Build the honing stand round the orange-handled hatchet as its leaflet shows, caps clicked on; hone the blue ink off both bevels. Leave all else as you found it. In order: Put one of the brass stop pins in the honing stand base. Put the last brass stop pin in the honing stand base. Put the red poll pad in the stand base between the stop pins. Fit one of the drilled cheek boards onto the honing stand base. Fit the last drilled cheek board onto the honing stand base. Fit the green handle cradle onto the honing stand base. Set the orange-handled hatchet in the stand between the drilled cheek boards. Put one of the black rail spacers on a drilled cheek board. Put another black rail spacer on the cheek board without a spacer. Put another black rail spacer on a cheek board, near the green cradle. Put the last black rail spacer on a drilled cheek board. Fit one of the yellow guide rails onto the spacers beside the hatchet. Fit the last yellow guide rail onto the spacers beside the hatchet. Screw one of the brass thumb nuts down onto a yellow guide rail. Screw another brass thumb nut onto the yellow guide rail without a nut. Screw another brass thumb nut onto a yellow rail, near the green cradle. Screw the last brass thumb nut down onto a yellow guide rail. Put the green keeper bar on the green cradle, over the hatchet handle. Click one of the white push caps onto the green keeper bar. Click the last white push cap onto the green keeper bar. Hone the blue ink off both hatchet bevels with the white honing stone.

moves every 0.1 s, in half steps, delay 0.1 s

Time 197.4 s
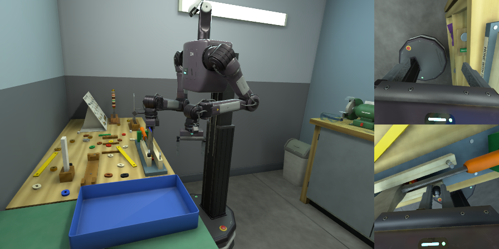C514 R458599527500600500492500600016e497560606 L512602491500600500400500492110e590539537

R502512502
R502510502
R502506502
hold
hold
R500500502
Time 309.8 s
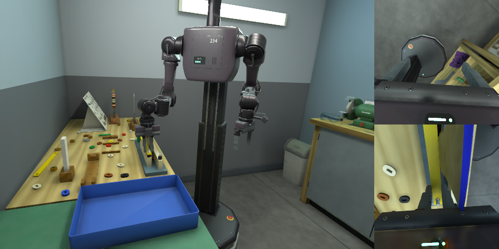C514 R462597484505600499594496533019e476545566 L574587487500600500432500427110e601524573

R501500501
hold
R501492501
R500476503
R499464501
R496462504
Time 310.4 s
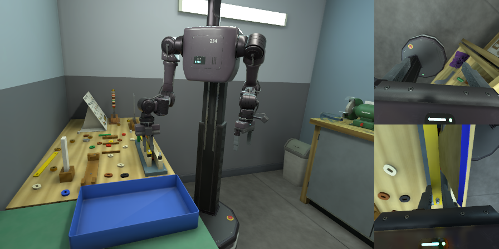C514 R462594484504600499594496534019e471544567 L574587487500600500432500427110e601524573

R487468507497500503500
R473480513494500506500
R473490515494500506500
R484496510
hold
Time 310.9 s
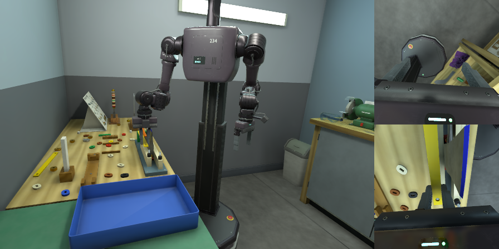C514 R456588487501600495594501534019e468543571 L574587487500600500432500427110e601524573

hold
hold
R503500500
R507502499
R510502499
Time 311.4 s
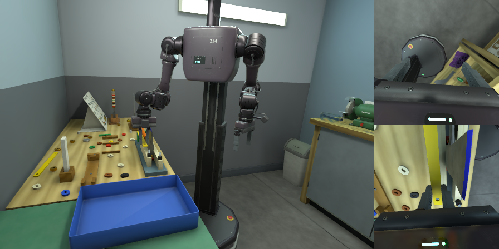C514 R457589486501600495594500534019e468543570 L574587487500600500432500427110e601524573

R511502497
R511504497
R511504497
R508504497
R508504497
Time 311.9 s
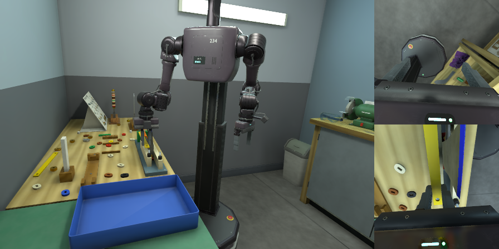C514 R460590485501600495594501534019e469544570 L574587487500600500432500427110e601524573

R511502497499500499500
R511502497
R510504499
R506508500
R501510501499500501500
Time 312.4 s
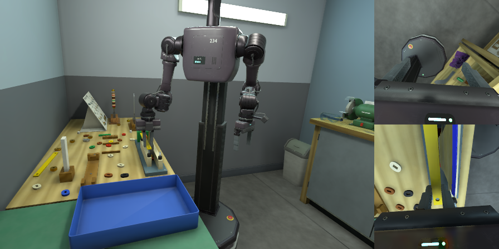C514 R462592484502600495594500534019e471544569 L574587487500600500432500427110e601524573

R501508501497500506500
R503508503497502511500
R503508503497502511500
R503510503497500508500
R503510503499500504500
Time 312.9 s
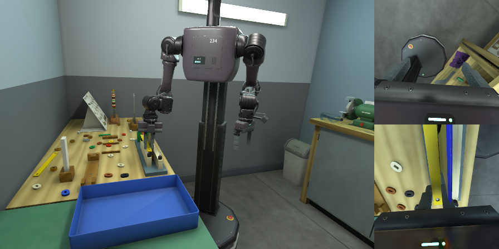C514 R462594484494600492594508533019e471544571 L574587487500600500432500427110e601524573

R506510503
R504510501
R501498501
hold
hold
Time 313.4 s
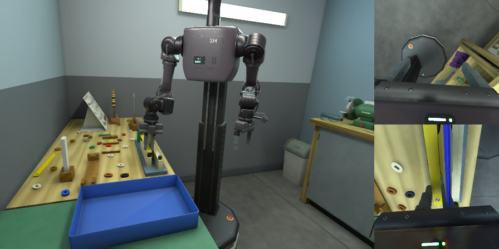C514 R462595484493599492594509533019e471544571 L574587487500600500432500427110e601524573

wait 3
R501500501
R501502501
R501504501
R501506501
hold
hold
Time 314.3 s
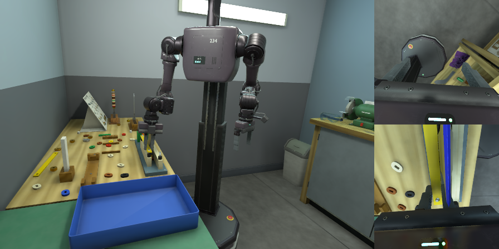C514 R462595484493599493594509533019e471544570 L574587487500600500432500427110e601524573

R501504501
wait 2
R503504500
hold
R501502499
hold
R500504500
hold
R499504501
R497504503
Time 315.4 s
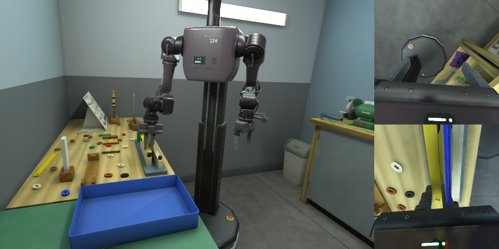C514 R462595484493600493594509533019e471544570 L574587487500600500432500427110e601524573

R499504504
R501504504
R503504506
hold
R504504504
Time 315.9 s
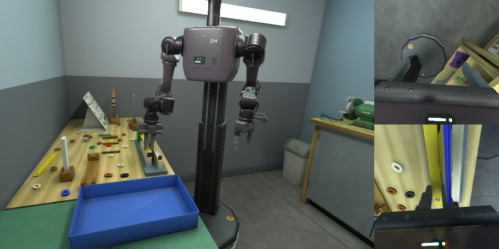C514 R462595484493599493594509533019e470544570 L574587487500600500432500427110e601524573

hold
R507504504
hold
R507504501
R508504500
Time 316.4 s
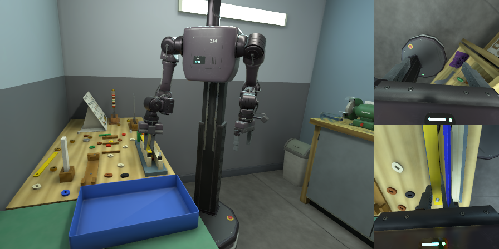C514 R462595484492599493594509533019e470544570 L574587487500600500432500427110e601524573

R507504499
hold
R507504496
R504504496
R504502496
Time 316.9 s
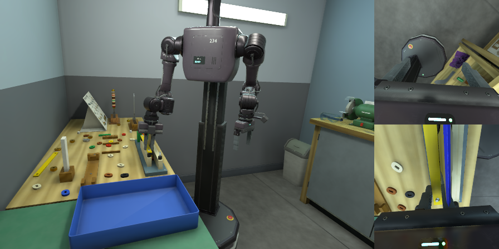C514 R462595484493600493594509533019e470544570 L574587487500600500432500427110e601524573

R501502496
hold
R500502494
R499502496
R497502497
R499504499
R499504501
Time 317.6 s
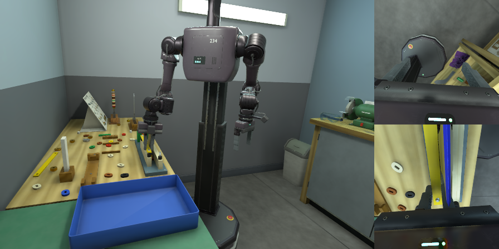C514 R462595484493600493594509533019e471544570 L574587487500600500432500427110e601524573

R497502503
hold
R500504506
R500504508
R499504510
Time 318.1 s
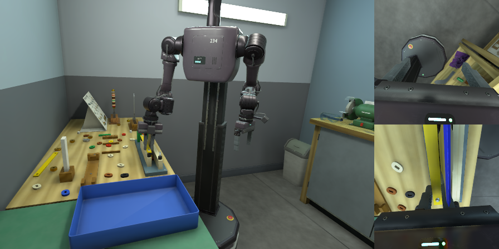C514 R462595484493600493594509533019e470544570 L574587487500600500432500427110e601524573

R500504508
R503504508
hold
R506504509
R507506510
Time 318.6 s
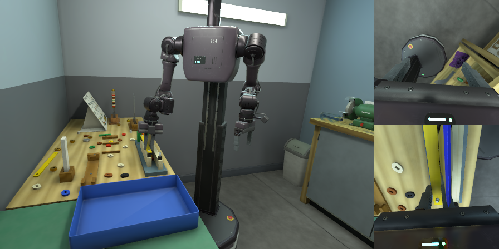C514 R462595485492599493594509533019e469544571 L574587487500600500432500427110e601524573

R508506509
R508506506
R506504503497502500500
R504504501
R501504499
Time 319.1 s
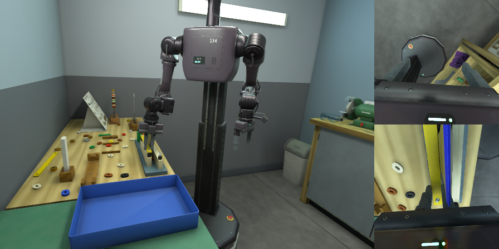C514 R462595485492599493594510533019e469544571 L574587487500600500432500427110e601524573

R500504497
R500504497499500499500
R499504499499498499500
hold
hold
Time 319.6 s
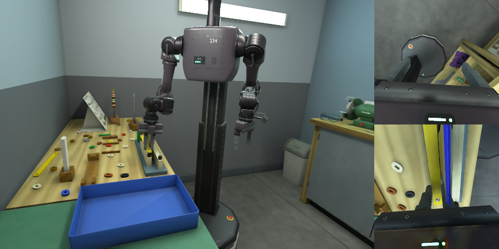C514 R462595484493600492594509533019e471544570 L574587487500600500432500427110e601524573

R500504500
R500504497
R500504494499500501500
hold
R500504494
R500504492
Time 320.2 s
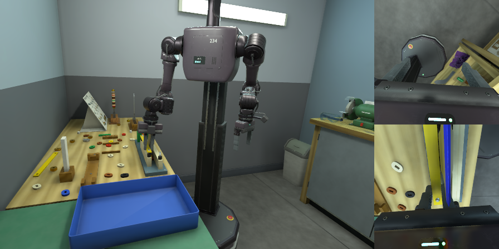C514 R462595484493600493594509533019e471544570 L574587487500600500432500427110e601524573

R500502489
hold
R499502493499500501500
R499504499500500500500
R499506499503502500500
R499506499503502500500
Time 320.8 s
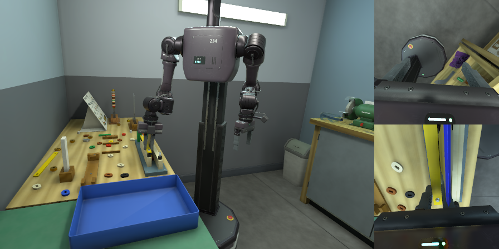C514 R462595484494600494594508533019e470544569 L574587487500600500432500427110e601524573

R497504497
R497500494
R496498493
R497498497499502501500
R497500500
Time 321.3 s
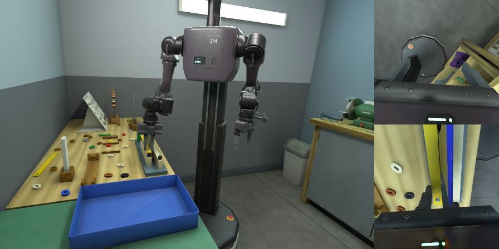C514 R462595484494600495594507533019e469544569 L574587487500600500432500427110e601524573

R497502500499504501500
R497504500
R496506501
hold
R493504499
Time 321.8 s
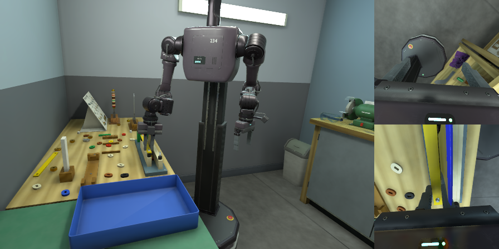C514 R462595484494600496594507532019e469544569 L574587487500600500432500427110e601524573

R490504496
R487504496
R484504496
R483502494
R482504496497502503500
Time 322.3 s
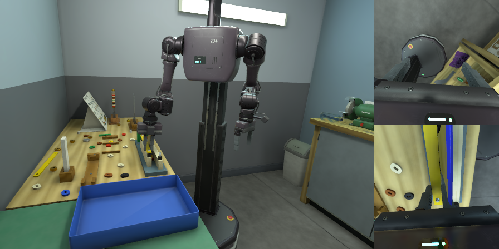C514 R462595484495600496594506533019e470544568 L575587487500600500432500427110e601524573

R486504497497500503500
R489504500
R493504501499498504500
R496504504
R499504504497502503500
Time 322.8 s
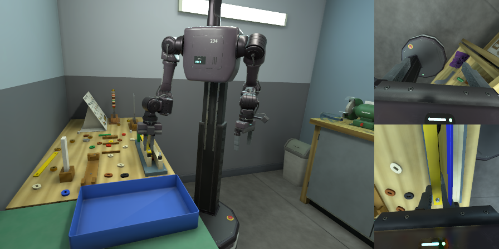C514 R462595484494600496594507533019e469544569 L574587487500600500432500427110e601524573

R499504504496506501500
R497504503497506500500
R496504501497506500500
R497504500497504500500
R497504500497500500500
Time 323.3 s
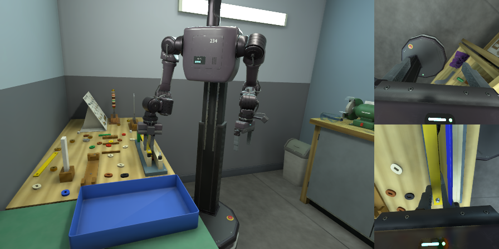C514 R462595484494600496595507532019e469544568 L574587487500600500432500427110e601524573

R499504501499494501500
R499504501499492501500
hold
R499504501496500501500
R499504501496506501500
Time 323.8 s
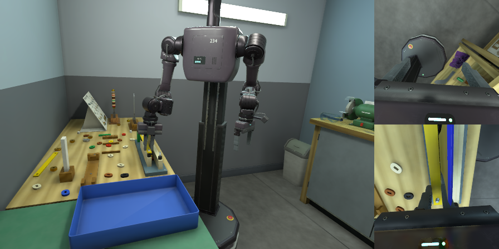C514 R462595484494600496594507534019e469544569 L574587487500600500432500427110e601524573

R499504501497512500500
R499504501497512500500
hold
R499504501497504500500
R497504503
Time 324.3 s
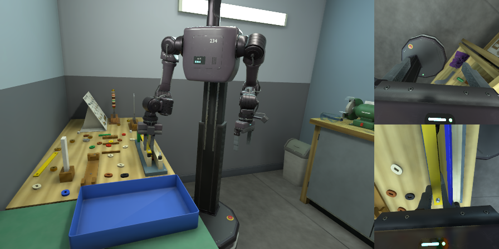C514 R462595484494600496595507531019e469544568 L574587487500600500432500427110e601524573

R499504504
R497504506
R496504507
R496504510
R497504511
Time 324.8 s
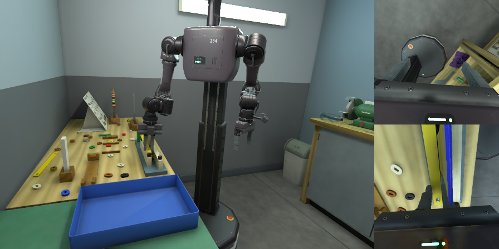C514 R462595484494600496595507531019e469544569 L574587487500600500432500427110e601524573

R499504513
hold
R499506516
R499506510500504500500
R499508507503502500500
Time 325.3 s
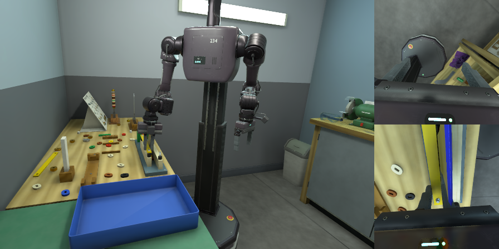C514 R462595485494600495595508531019e469544570 L574587487500600501432500427110e601524573

R499510507504500501500
R499510507504500501500
R499508510
R500504511503502500500
R501502513
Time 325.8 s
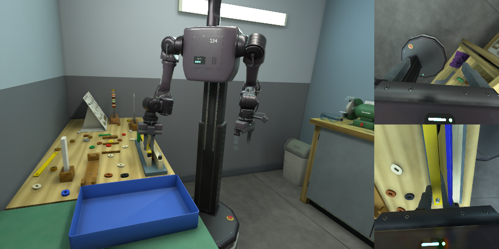C514 R462595485494600496594507532019e468544569 L574587487500600500432500427110e601524573

R500502508
R500504506503500500500
R500506506503498500500
R499508504
hold
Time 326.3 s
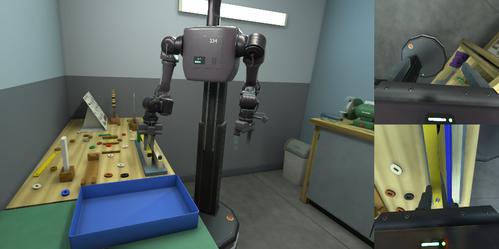C514 R462595485494600497594507533019e468544569 L574587487500600500432500427110e601524573

R500508506
R501508510
R504506510
R506506511
R508506514
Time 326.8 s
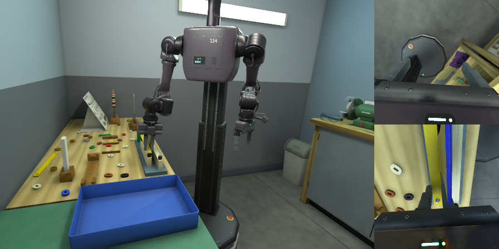C514 R462595485494600497594507533019e467543569 L574587487500600500432500427110e601524573

R511506514
hold
R511508511501502499500
R508506509
R504506504501504499500
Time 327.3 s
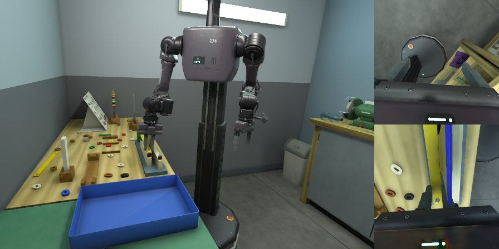C514 R462595485493600497594507533019e467543569 L574587487500600500432500427110e601524573

R501506501
R499508499500500500500
R497506500500498500500
R497506500500496500500
R500504500
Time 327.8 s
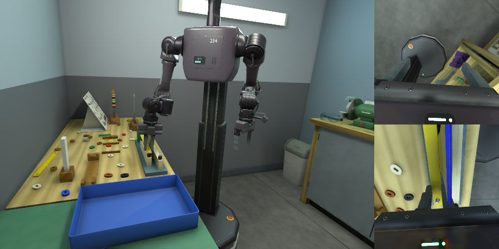C514 R462595485494600498594506534019e468544568 L574587487500600500432500427110e601524573

R500504500499500501500
R500504503499504501500
R500504503499508501500
hold
R500506503
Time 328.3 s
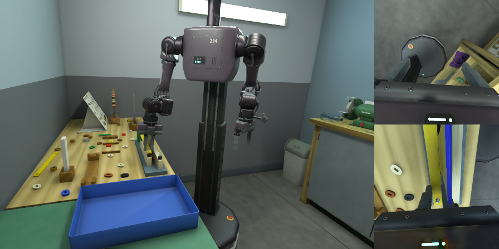C514 R462595485493600498594507532019e467543568 L574587487500600500432500427110e601524573

R500504503499502499500
R500504503499498499500
R501504501
R503504500
R503504500499500501500
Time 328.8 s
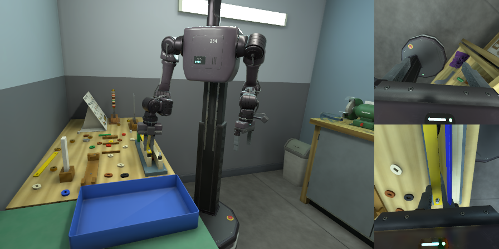C514 R462595485494600498594506533019e468544568 L574587487500600500432500427110e601524573

R500506497
R501504496
R501504496
R500504494
R501504493
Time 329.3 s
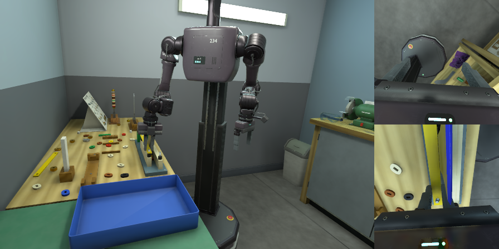C514 R462595484494600498594506533019e467543567 L574587487500600500432500427110e601524573

R501504490
R500504489
R500504492
R500502497497502500500
R501502499
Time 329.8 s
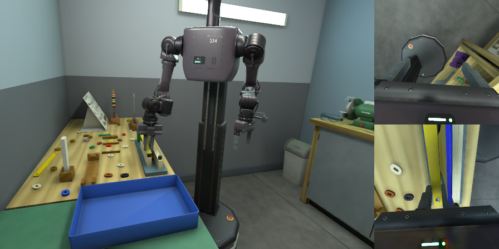C514 R462596484494600499594506533019e467543567 L574587487500600500432500427110e601524573

R501502499497504500500
R500504500
R500504500497502500500
R499504501499500501500
hold
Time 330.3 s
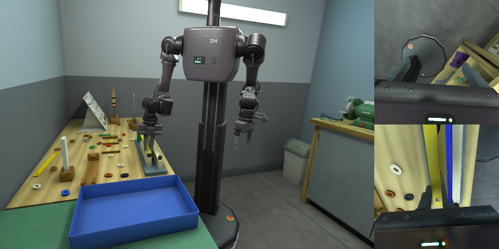C514 R462596484494600498594506532019e467543567 L574587487500600500432500427110e601524573

hold
R499486501
R499472501497500500500
R492468500497500497500
R483474497497500494500
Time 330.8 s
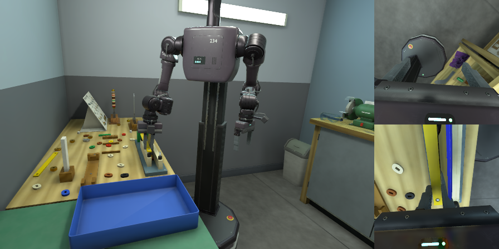C514 R462592484495600498594506533019e464543568 L574587487500600500432500427110e601524573

R476482493494498491500
R475490491494498489500
R482496496
hold
hold
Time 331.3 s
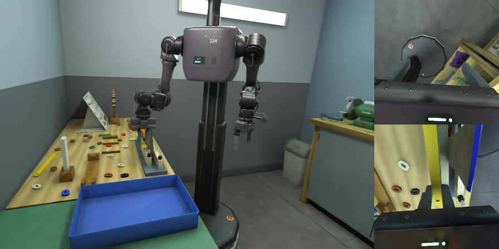C514 R456589482502600494594500533019e469544567 L574587487500600500432500427110e601524573

hold
R503500503
R507502504
R511502506
R513502504
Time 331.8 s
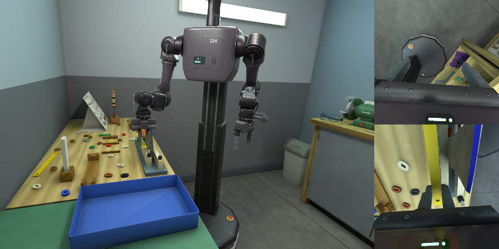C514 R457589483501600494594501533019e469544567 L574587487500600500432500427110e601524573

R511502506
R511504506
R510504504
R511502506
R511502506500504500500
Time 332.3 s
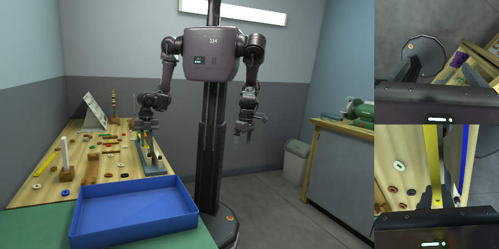C514 R460590484501600494594501535019e469544568 L574587487500600500432500427110e601524573

R513504507
R514504506
R510506504
R506508503
R503510503503506494500
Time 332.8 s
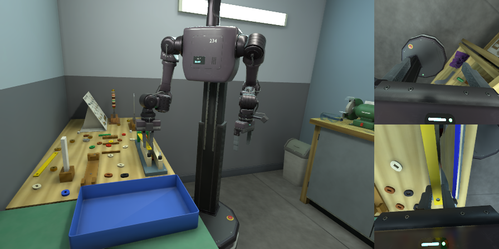C514 R461592484500600494594502535019e471544569 L574587487500600500432500427110e601524573

R501510501506506489500
R501510501506506486500
R501508501506506489500
R500508500504506496500
R500508500503504500500
